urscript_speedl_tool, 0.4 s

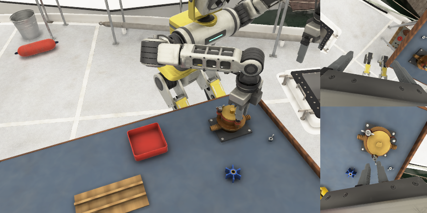R 211 673 596, 0 100 0, 69 0 72, 19. L 488 601 804, 0 100 0, -83 0 -56, 110. Base. Camera 1642, -6 72 69, 100 8 0

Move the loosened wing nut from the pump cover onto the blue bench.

speedl(in_tool([0.021, 0.015, -0.004, 0.00, 0.00, 0.00]), a=5) # right
rq_move(190) # right
speedl(in_tool([0.000, 0.000, 0.000, 0.00, 0.00, 0.00]), a=5) # left
rq_move(0) # left
set_base([0.000, 0.000, 0.000])
